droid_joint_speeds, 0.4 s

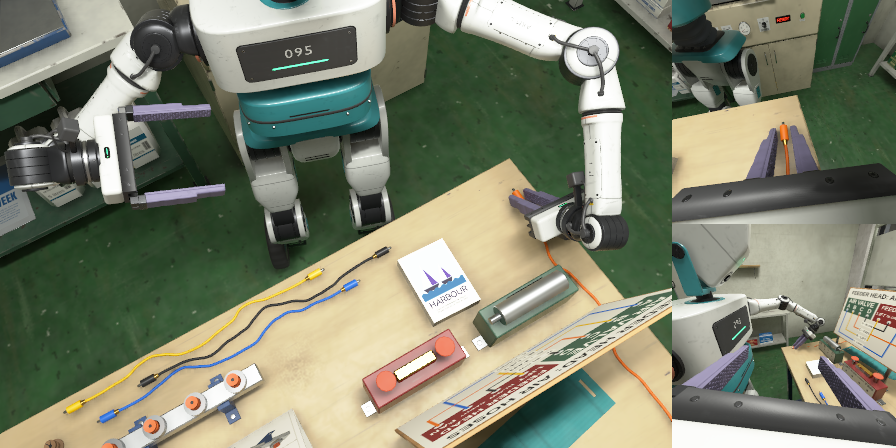R joints 31 53 9 119 -44 89 -23, 311 -167 366, -9 95 -28, 98 4 -18, 128. L joints 87 55 -117 66 -62 104 -157, 336 413 17, -68 -18 -71, -27 96 0, 24. Torso joints 390. Base. Camera 840 -1 1136, -42 1 -91, 17 98 -7

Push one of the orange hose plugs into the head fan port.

[0.00, 0.00, 0.00, 0.00, 0.00, 0.00, 0.00, 0.00, 0.00, 0.00, 0.00, 0.00, 0.00, 0.00, 0.00, 1.00, 0.000, 0.000, 0.000, 0.000]
